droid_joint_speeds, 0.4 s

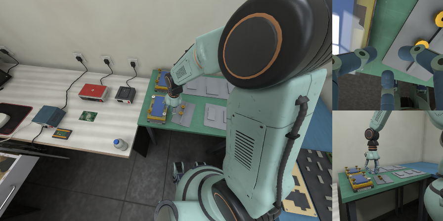R joints -23 23 116 -5 34 140, 387 169 903, 0 0 -100, -39 -92 0, 32, tips 0 -24 146, 21 12 147, -21 12 147. Torso joints 271. Base. Camera 39 210 1503, 49 0 -87, -1 -100 0

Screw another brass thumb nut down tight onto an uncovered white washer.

[0.27, 0.09, 0.12, 0.02, -0.22, -0.31, 0.78, 0.000, 0.000, 0.000, 0.000, 0.000, 0.000, 0.000, 0.000, 0.000, 0.000, 0.000, 0.000, 0.000]
